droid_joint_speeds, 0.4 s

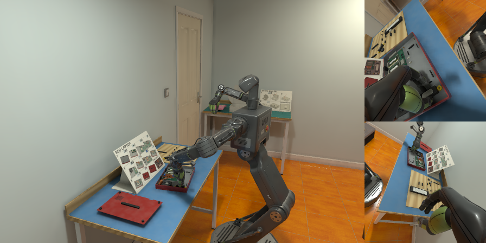R joints 97 63 -80 72 -57 93 113, 482 -361 316, 0 0 -100, 13 99 0, 14, tips 15 32 124, 24 62 126, 7 62 125, -10 40 66, -22 39 60. L joints 95 93 -127 109 106 -44 -64, 302 404 34, -7 17 -98, -40 90 18, 13, tips 15 -32 124, 23 -60 125, 6 -61 125, -10 -43 56, -22 -42 51. Torso joints 449. Base. Camera -538 1553 877, 56 -78 -29, -81 -58 0

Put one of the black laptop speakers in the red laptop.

[0.00, 0.00, 0.00, 0.00, 0.00, 0.00, 0.00, 0.85, 0.000, 0.000, 0.000, 0.000, 0.000, 0.000, 0.000, 0.000, 0.000, 0.000, 0.000, 0.000, 0.000, 0.000, 0.000, -0.02, -0.02, -0.02, -0.02, 0.01, 0.04, -0.02, 1.00, 0.000, 0.000, 0.000, 0.000, 0.000, 0.000, 0.000, 0.000, 0.000, 0.000, 0.000, 0.000, 0.000, 0.000, 0.000, 0.000, 0.000, 0.000, 0.000]
